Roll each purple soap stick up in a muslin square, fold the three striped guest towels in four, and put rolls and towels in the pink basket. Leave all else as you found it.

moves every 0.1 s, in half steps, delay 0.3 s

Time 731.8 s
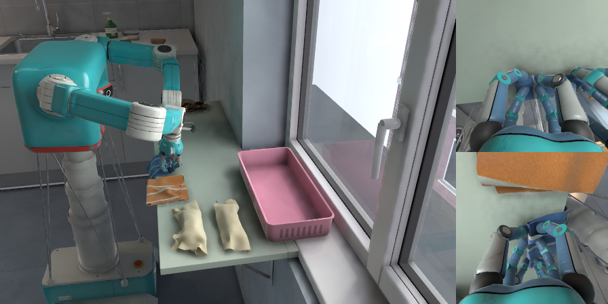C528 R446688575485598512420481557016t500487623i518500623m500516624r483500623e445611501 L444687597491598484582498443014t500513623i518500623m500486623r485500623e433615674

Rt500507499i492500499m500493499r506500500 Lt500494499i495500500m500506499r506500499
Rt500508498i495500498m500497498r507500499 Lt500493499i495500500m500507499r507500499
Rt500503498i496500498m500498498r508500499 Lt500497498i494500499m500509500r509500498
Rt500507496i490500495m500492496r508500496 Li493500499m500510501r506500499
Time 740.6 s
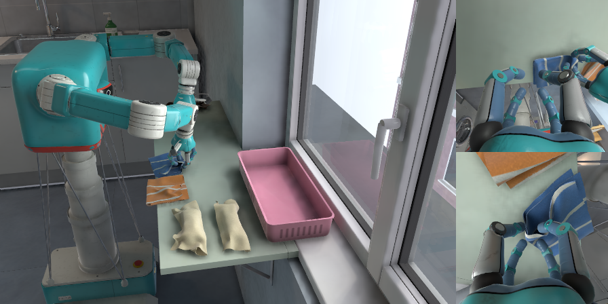C528 R457685579486597519455477586019t500482620i515500619m500515620r485500620e445609503 L456663612486598483582502443034t500524623i524500623m500476623r476500623e433604686

Rm500502502
Rt500499501i502500502m500502502r497500502
Rt500499501i503500502m500502502r497500502
Rm500502501
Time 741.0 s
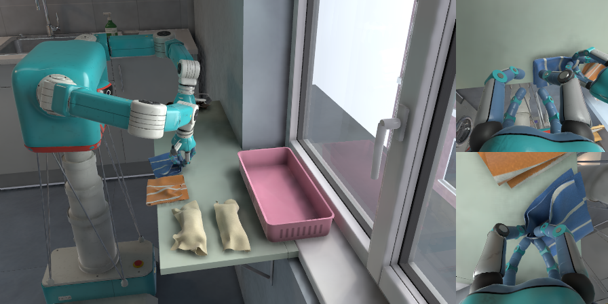C528 R457684579486597519455477586018t500483621i514500620m500515620r486500620e445609503 L456663612486598483582502443034t500524623i524500623m500476623r476500623e433604686

hold
R498490499
R498478499
R499462502
R499448502
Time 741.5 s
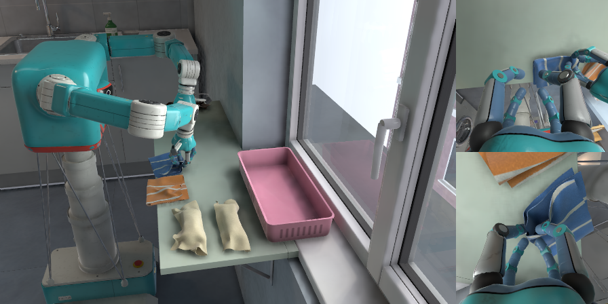C528 R457684579486597519455477586023t500482622i517500622m500518622r483500622e445609502 L456663612486598483582502443034t500524623i524500623m500476623r476500623e433604686

R496442503t500495501i506500501m500505501r494500501
R494442504t500494501i508500501m500507501r493500501
R494442508i507500501
R494440508t500497500r496500500
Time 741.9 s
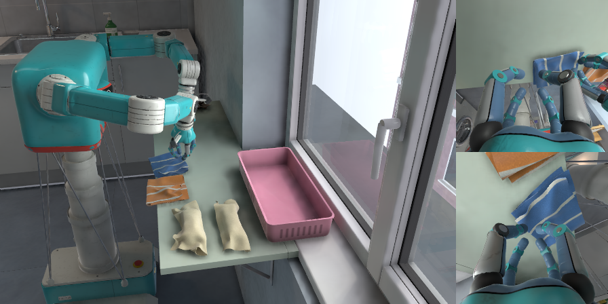C528 R457674579486597519455477586024t500481623i518500622m500519622r482500622e445604501 L456663612486598483582502443034t500524623i524500623m500476623r476500623e433604686

R493448505e497470501
R494462504e498472504
R496476503e499484502
Re499498497
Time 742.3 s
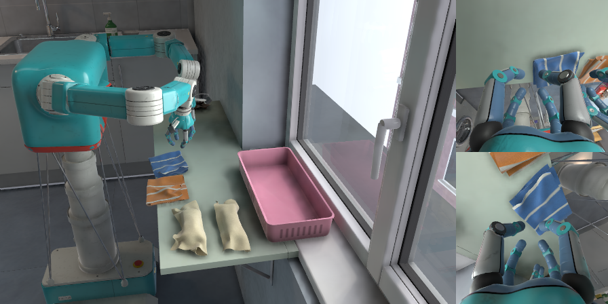C528 R456663580486597519455477586035t500476623i524500623m500524623r476500623e444599501 L456663612486598483582502443034t500524623i524500623m500476623r476500623e433604686

hold
hold
hold
hold
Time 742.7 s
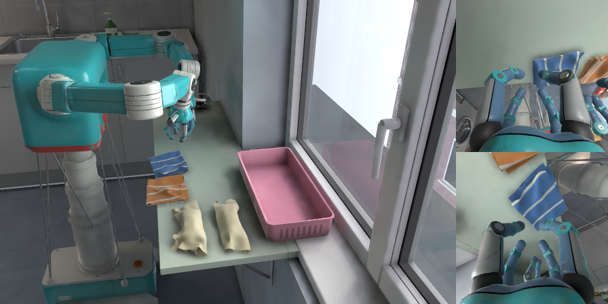C528 R456659581486597519455477586036t500475623i525500623m500525623r475500623e444596502 L456663612486598483582502443034t500524623i524500623m500476623r476500623e433604686

L496484518504506497500
L492470538505512494500
R497496501 L490458560507518490500
L488450574508524488500
L486446578510526489500
L486446578510526489500
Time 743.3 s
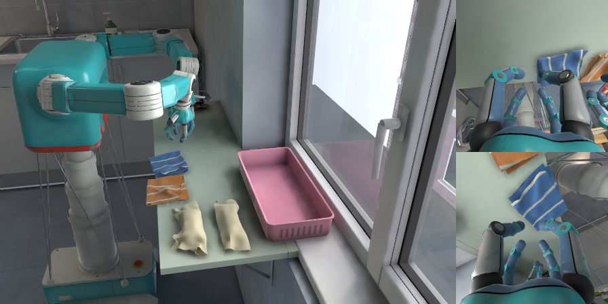C528 R456659581486597519455477586036t500475623i525500623m500525623r475500623e444596502 L455659618488598486578501438034t500524623i524500623m500476623r476500623e431599693

L486450578511526487500
L485454580510526489500
L485464584506528492500
L488476588502530496500
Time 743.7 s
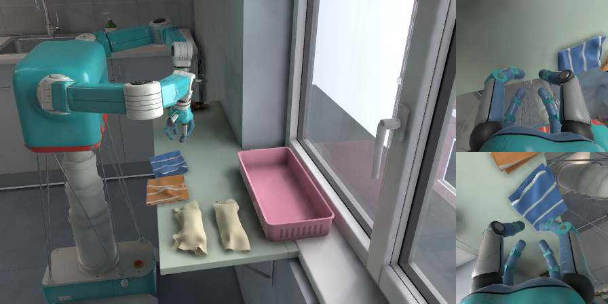C528 R456659581486597519455477586036t500475623i525500623m500525623r475500623e444596502 L453648636496600495565499424034t500524623i524500623m500476623r476500623e426590706

L489486593500532500500
L489490593500534500500e444494568
L489492593500534500500
L488490592500534500500
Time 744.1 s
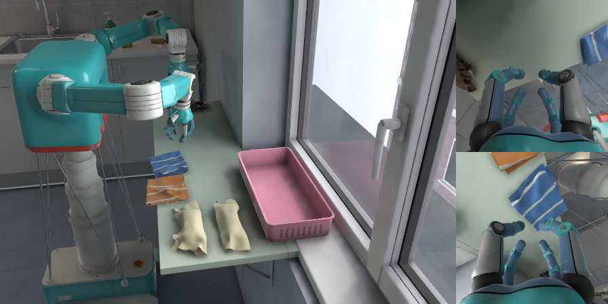C528 R456659581486597519455477586036t500475623i525500623m500525623r475500623e444596502 L451642653501600499549499413034t500524623i524500623m500476623r476500623e418588718

L489492593500534500500
L489492593500534500500
L489492593500534500500
L488492595501534498500
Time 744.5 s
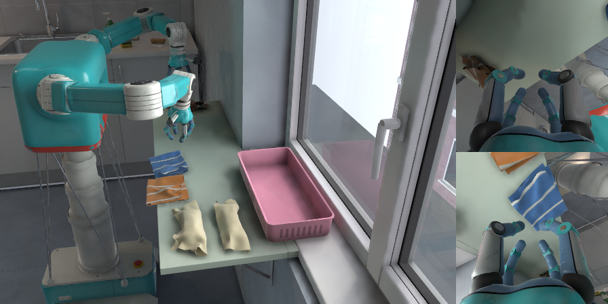C528 R456659581486597519455477586036t500475623i525500623m500525623r475500623e444596502 L448640676501600499522499402034t500524623i524500623m500476623r476500623e402588735

L489492593501534498500
L489490593500534500500
L489492593500534500500
L489492589500534500500e449494517
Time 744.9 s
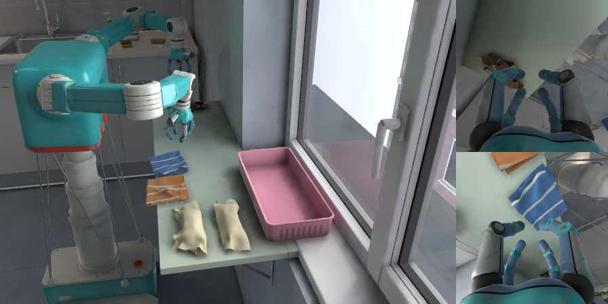C528 R456659581486597519455477586036t500475623i525500623m500525623r475500623e444596502 L446639697501600499496499400034t500524623i524500623m500476623r476500623e388588744

L492492570501528498500e464490509
L494494548501518498500
L496496525502510501500
hold
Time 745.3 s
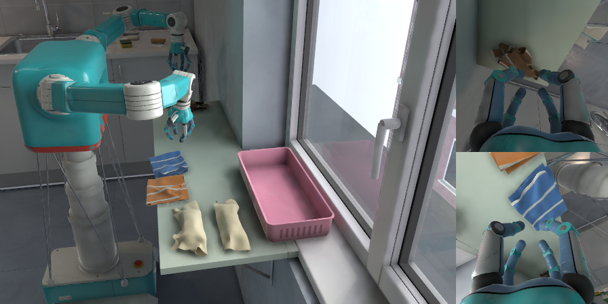C528 R456659581486597519455477586036t500475623i525500623m500525623r475500623e444596502 L444638715500600499474499404034t500524623i524500623m500476623r476500623e379587747

L501498498500500500500
hold
hold
L502506501500508500500
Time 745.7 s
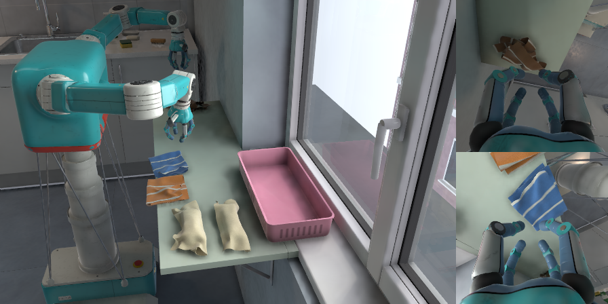C528 R456659581486597519455477586036t500475623i525500623m500525623r475500623e444596502 L443637722500600500465500406034t500524623i524500623m500476623r476500623e376587748

L505514503501516498500
L509522504501524498500
L512528504500530500500
L513530504500532500500
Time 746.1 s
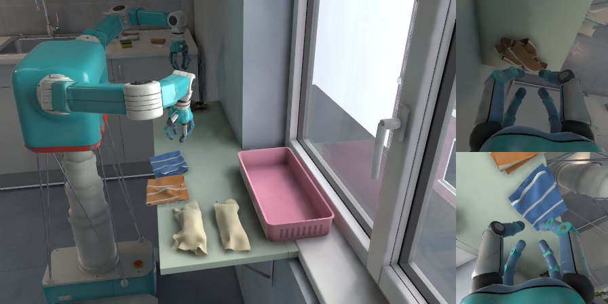C528 R456659581486597519455477586036t500475623i525500623m500525623r475500623e444596502 L444639722500600500459500409034t500524623i524500623m500476623r476500623e376588748

L513530504500532500500
L513532506500534500500
L513532504499534497500
L513530504499532497500
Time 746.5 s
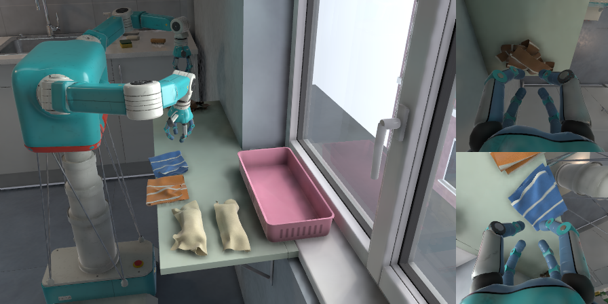C528 R456659581486597519455477586036t500475623i525500623m500525623r475500623e444596502 L447646723500600500439500421034t500524623i524500623m500476623r476500623e379591748

L513530506501532498500
L513530504500532500500
L513532504500532500500
L513530504501532498500
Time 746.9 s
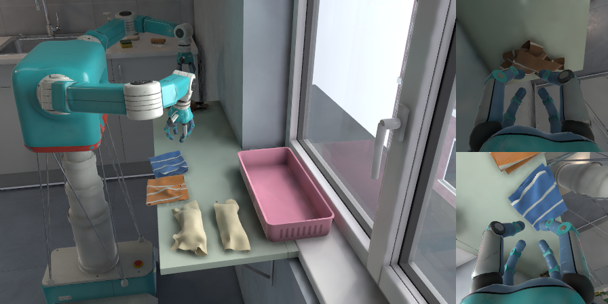C528 R456659581486597519455477586036t500475623i525500623m500525623r475500623e444596502 L451654725501600500421500439034t500524623i524500623m500476623r476500623e382594748

L512530504501532498500
L509522504500526500500
L505514503500518500500
L502506501
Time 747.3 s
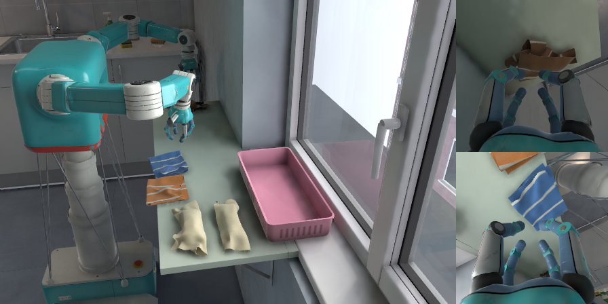C528 R456659581486597519455477586036t500475623i525500623m500525623r475500623e444596502 L454661726501600500408500460034t500524623i524500623m500476623r476500623e385598747

hold
hold
L498504499
L498514499
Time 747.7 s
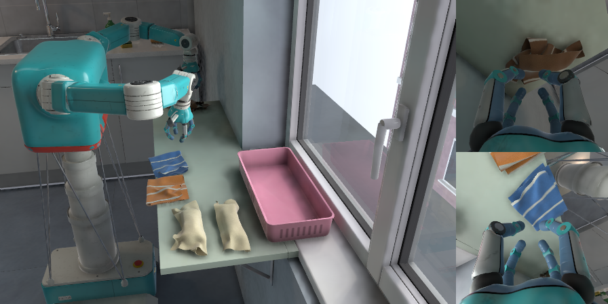C528 R456659581486597519455477586036t500475623i525500623m500525623r475500623e444596502 L455664726500600500405500468034t500524623i524500623m500476623r476500623e386599747

L498524499e505506498
L501528498e505508498
L501530498e505510498
L498532499
L498532499
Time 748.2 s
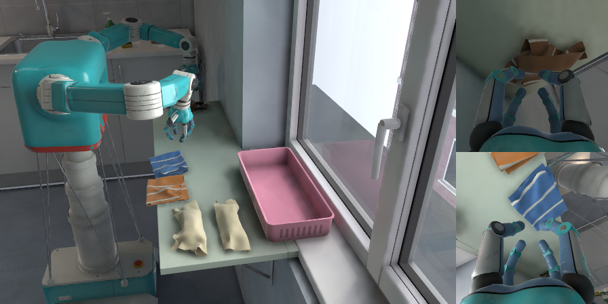C528 R456659581486597519455477586036t500475623i525500623m500525623r475500623e444596502 L455668726500600500405500468034t500524623i524500623m500476623r476500623e387601746

L498532499
L498530499
L498532499
L500532500
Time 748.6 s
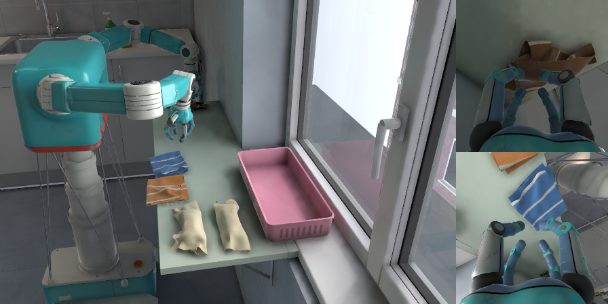C528 R456659581486597519455477586036t500475623i525500623m500525623r475500623e444596502 L455676726500600500405500468034t500524623i524500623m500476623r476500623e388604746

L500530500
L497522501
L497514501
hold
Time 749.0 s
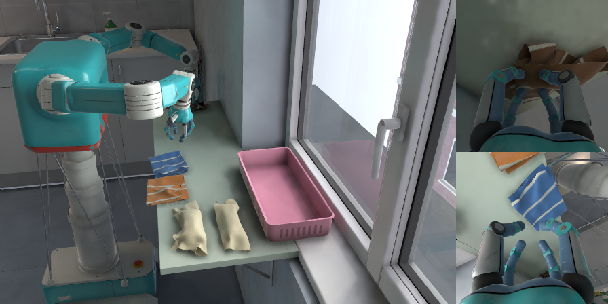C528 R456659581486597519455477586036t500475623i525500623m500525623r475500623e444596502 L455683726500600500405500468034t500524623i524500623m500476623r476500623e389608745

L498502499
hold
hold
hold
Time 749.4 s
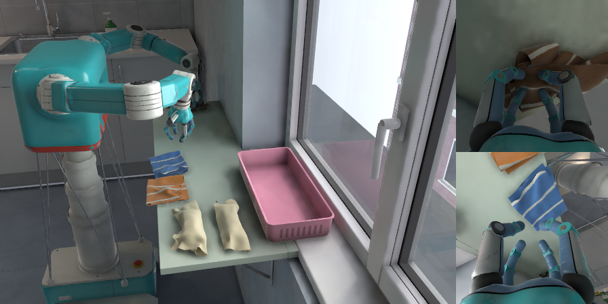C528 R456659581486597519455477586036t500475623i525500623m500525623r475500623e444596502 L455686726500600500405500468034t500523623i524500623m500477623r476500623e390609745

Li500500501
L498502499m500499500
L498504499
L498504499
hold
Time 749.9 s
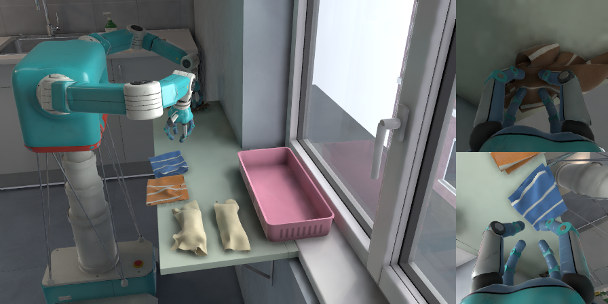C528 R456659581486597519455477586036t500475623i525500623m500525623r475500623e444596502 L455687726500600500405500468034t500523623i524500623m500477623r476500623e390609745

hold
Lt500496500i496500500m500503501r504500500
Lt500495500i495500500m500504500r505500500
Lt500495500i495500500
Lt500495500i495500500m500505500r505500500
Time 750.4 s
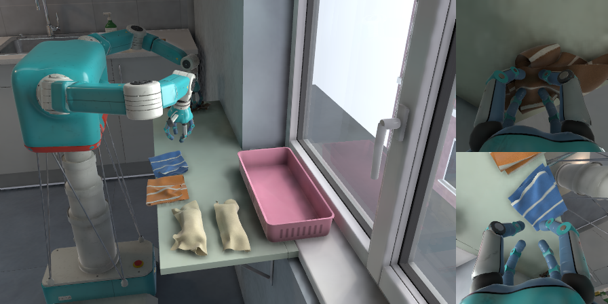C528 R455659581486597519455477586036t500475623i525500623m500525623r475500623e444596502 L455687726501600500405501468034t500523623i523500623m500476623r476500623e390609745

L497502501t500495500i495500500m500505500r505500500
Lt500495500i495500500r505500500
Lt500494500i494500500m500505500r505500500
Lt500494500i494500500m500506500r506500500
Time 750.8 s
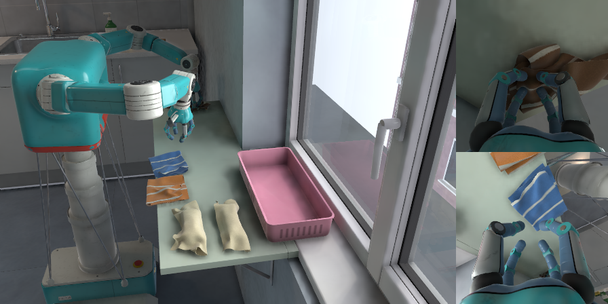C528 R456659581486597519455477586036t500475623i525500623m500525623r475500623e444596502 L455687726501600500405501468024t500518623i519500623m500480623r481500623e390609745

Lt500494500i494500500r506500500
Lt500493499i492500499m500507499r507500499
Lt500493499i496500499m500508499r508500499
Lt500492499m500503499r509500499
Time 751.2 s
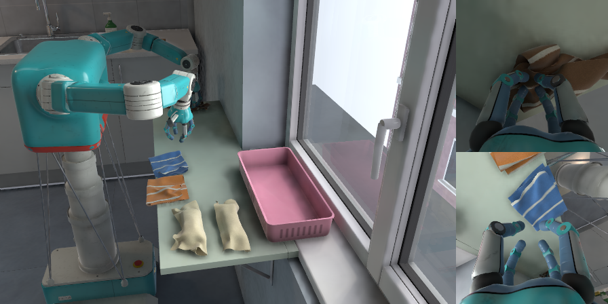C528 R455659581486597519455477586036t500475623i525500623m500525623r475500623e444596502 L455687726501600500405501468016t500512624i515500624m500483624r485500624e390609745

Lt500498499i497500498r507500499
Lt500488493i481500491m500517491r517500491
Lt500480486i470500481m500530482r528500480
Lt500474482i463500473m500537474r535500472
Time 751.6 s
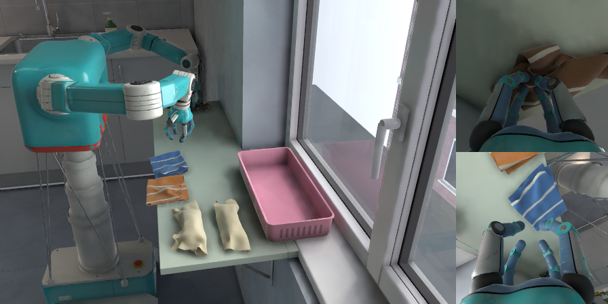C528 R455659581486597519455477586036t500475623i525500623m500525623r475500623e444596502 L455687726501600500405501468012t500509625i515500625m500484625r487500626e390609745

Lm500535475
hold
hold
hold
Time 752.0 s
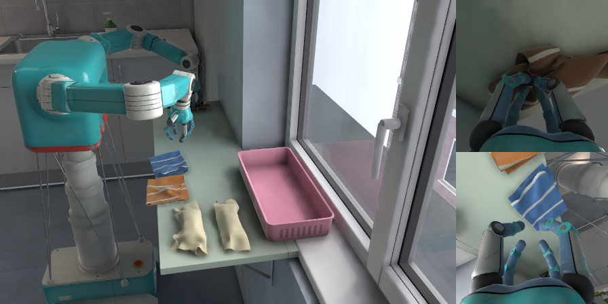C528 R455659581486597519455477586036t500475623i525500623m500525623r475500623e444596502 L455687726501600500405501468007t500508624i511500624m500487623r489500624e390609745

hold
hold
hold
hold
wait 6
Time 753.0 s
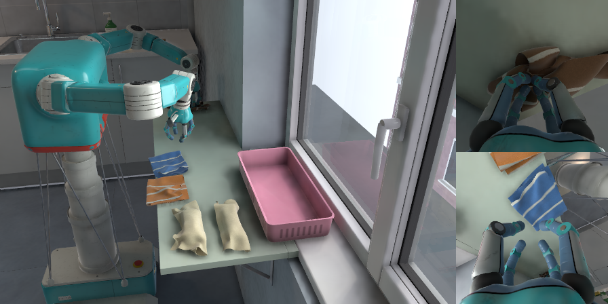C528 R455659581486597519455477586036t500475623i525500623m500525623r475500623e444596502 L455687726501600500405500468007t500508624i511500624m500487623r489500624e390609745

L498492499
L497478496
L498462495
L496450494
L496446494
L496446494m500532476
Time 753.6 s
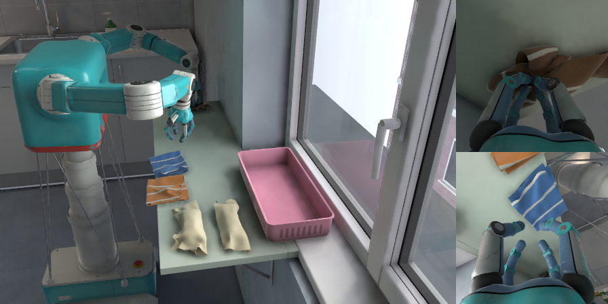C528 R456659581486597519455477586036t500475623i525500623m500525623r475500623e444596502 L455685726500600500405500468007t500508624i511500624m500488623r490500624e389608746

L496446494
L495448493
L496448494
L496450496
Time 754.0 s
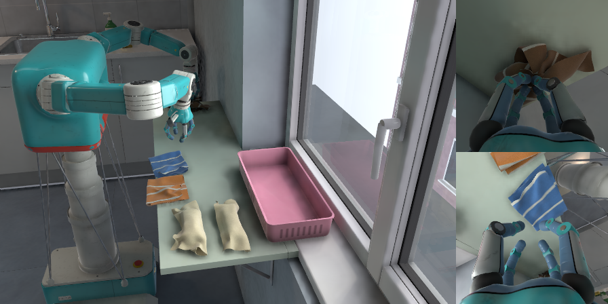C528 R456659581486597519455477586036t500475623i525500623m500525623r475500623e444596502 L454673724501600500405501468006t500508624i511500624m500488623r490500624e387602746

L496458496
L497470496
hold
L498494499
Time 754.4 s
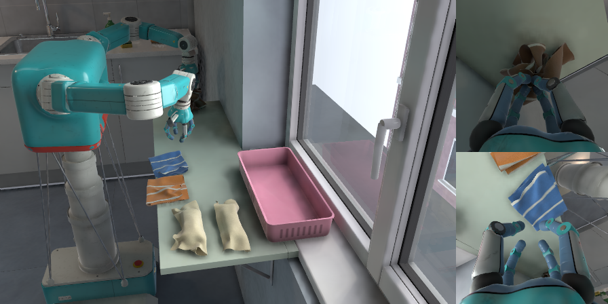C528 R456659581486597519455477586036t500475623i525500623m500525623r475500623e444596502 L454663723501600500405500468006t500508624i511500624m500488623r490500624e386599747

hold
hold
hold
hold
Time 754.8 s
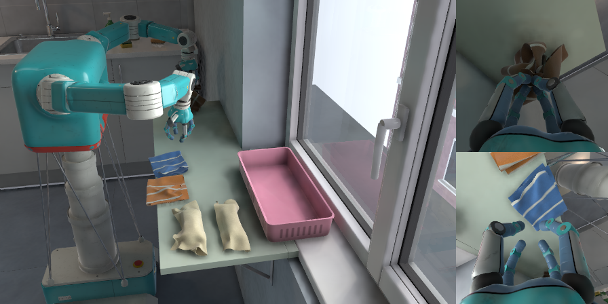C528 R456659581486597519455477586036t500475623i525500623m500525623r475500623e444596502 L453660722500600500405500468006t500508624i511500624m500488623r490500624e385598747

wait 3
R499492506502496496500 L498488495500496500500
R499484515504494493500 L498478490500492500500
R496478525506490492500 L498468486500488500500
R496476530509488491500 L496462482500484500500
R498474530509488491500 L496458480500482500500
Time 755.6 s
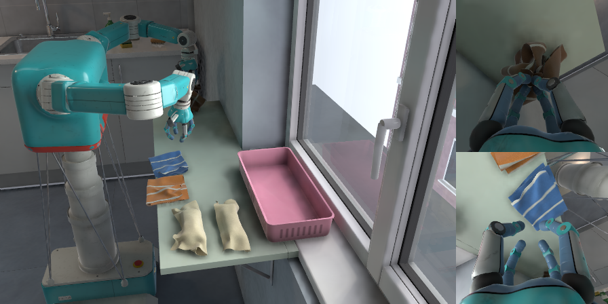C528 R456658582488597519453477585036t500475623i525500623m500525623r475500623e445595502 L454658722501600500406500466006t500508624i511500624m500488623r490500624e386597747

R499472533510488489500 L496458480500482500500
R499472533510488489500 L499458479500482500500e505478494
R497472532510486489500 L497458479499480502500
R498474530510486489500 L497460479499482502500
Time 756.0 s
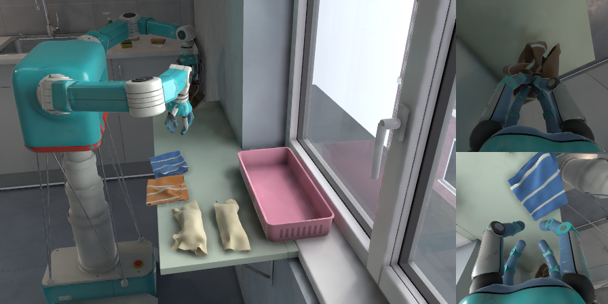C528 R456653589492597524444476579036t500475623i525500623m500525623r475500623e446594505 L453651718501600500411501454006t500508624i511500624m500488623r490500624e386594746

R498476530509488491500 L498464477500482500500
R499480529508490493500 L499468475500480500500
R500484527508490493500 L499474470502476501500
R501488525509492496500 L499480466500470500500
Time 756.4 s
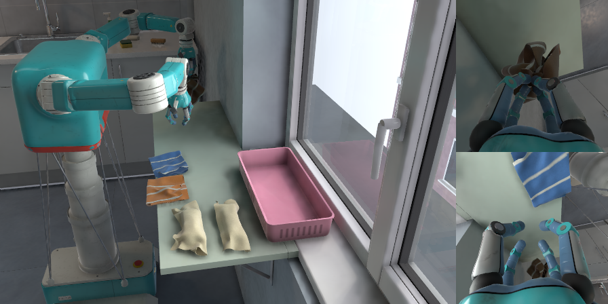C528 R456648596497595531434475571036t500475623i525500623m500525623r475500623e447593508 L453642713500600499418500442006t500508624i511500624m500488623r490500624e388590744

R499490524510494498500 L498488463500466500500
R498494521509496500500 L500492460500464500500
R501496521507498499500 L499496457499464502500
R501498521507498499500 L500498455499464502500
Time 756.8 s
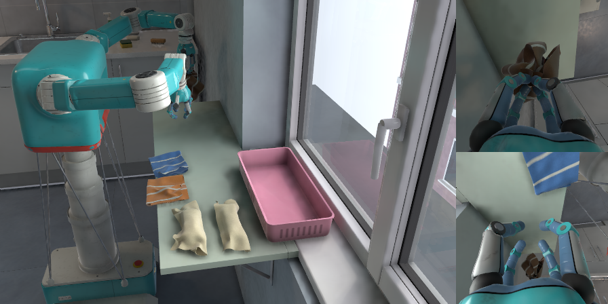C528 R456645602499593537429473565036t500475623i525500623m500525623r475500623e448593511 L453638706501600500432500427006t500507624i511500624m500488623r490500624e391589742

R499498520509496500500 L501496458500464500500
R499498520509496500500 L499496457500464500500
R499498520507496499500e504502511 L500498455500464500500
R499498520507496499500 L502498456500464500500
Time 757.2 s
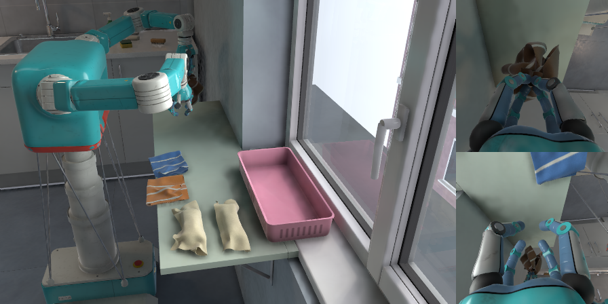C528 R456645607498591542427470561036t500475623i525500623m500525623r475500623e449595513 L454637697500600499455499411006t500507624i511500624m500488623r489500624e396588739

R499498520507496499500 L501496458500464500500
R499498520509496500500 L499496457500464500500
R501496521509496500500 L499498457500464500500
R501498521507496499500 L500498455500464500500
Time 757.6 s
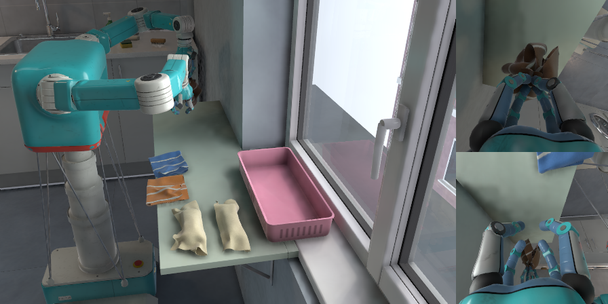C528 R457645612497588547425467557036t500475623i525500623m500525623r475500623e450597515 L454637687500600499481499402006t500507624i511500624m500488623r489500624e401588736

R499498520507496499500 L500496455500464500500
R499498520509496500500 L501496458500464500500
R500496518509496500500 L501496458500464500500
R499496515505498498500 L499496466500472500500
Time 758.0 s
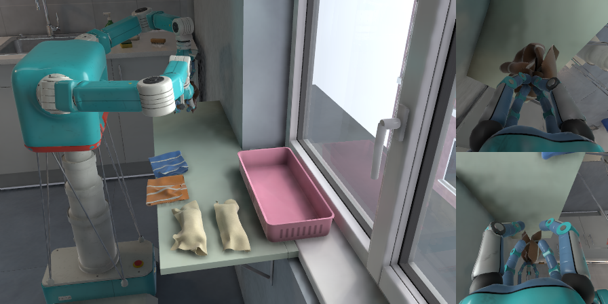C528 R457645616495585552423463553036t500475623i525500623m500525623r475500623e451599517 L455637677501600499508499400006t500507624i511500624m500488623r489500625e407587731

R499498511504498497500 L498498477500480500500e510488485
R499498506503500499500 Le504490491
hold
L498496499500500500500
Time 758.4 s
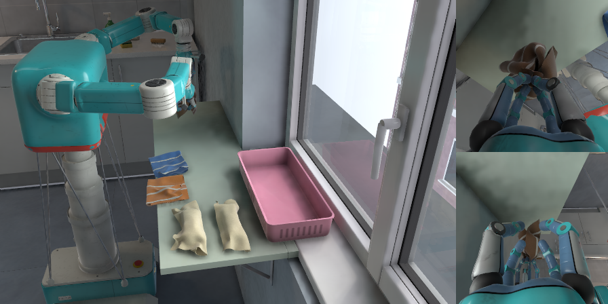C528 R457645620495582557422461549036t500475623i525500623m500525623r475500623e451601518 L455637669501600499531499405005t500507624i511500624m500488623r489500625e411585726

hold
hold
hold
hold
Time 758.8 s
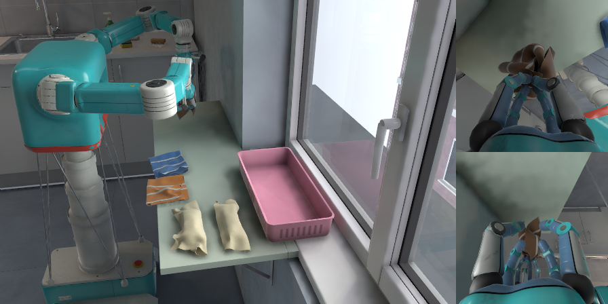C528 R458645621495582557422461549036t500475623i525500623m500525623r475500623e451601518 L455637668501600500533499406005t500507624i511500624m500489623r489500625e411585726

hold
hold
hold
hold
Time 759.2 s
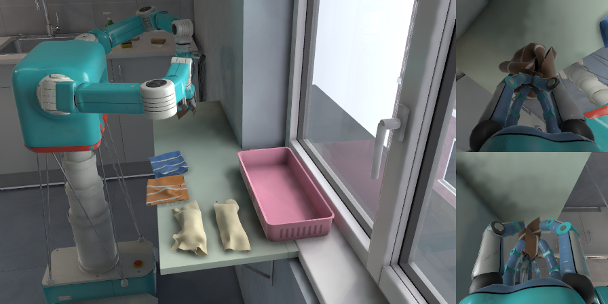C528 R458645621495582557422461549036t500475623i525500623m500525623r475500623e451601518 L455637668501600500533499406005t500507624i511500624m500489623r489500625e411585726

hold
hold
hold
hold
